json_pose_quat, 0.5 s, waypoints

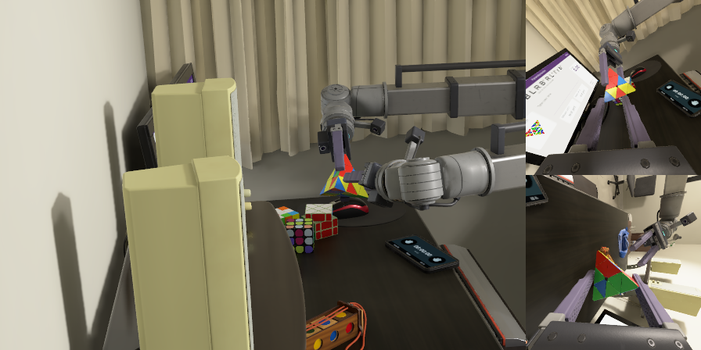R 689 -4 187, 8 91 -41, 15 40 90, 69. L 670 89 215, 25 -92 -30, -89 -10 -45, 32. Camera 888 1553 726, -3 -95 -32, -100 5 -5
{"right": {"position": [0.689, -0.004, 0.187], "rotation": [0.007, -0.084, -0.837, -0.541], "gripper": 0.069}, "left": {"position": [0.670, 0.089, 0.215], "rotation": [0.234, 0.502, -0.630, 0.545], "gripper": 0.032}}

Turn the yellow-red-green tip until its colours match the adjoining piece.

{"right": {"position": [0.688, -0.005, 0.199], "rotation": [-0.138, 0.165, -0.809, -0.548], "gripper": 0.064}, "left": {"position": [0.691, 0.071, 0.218], "rotation": [0.409, 0.575, -0.557, 0.438]}}
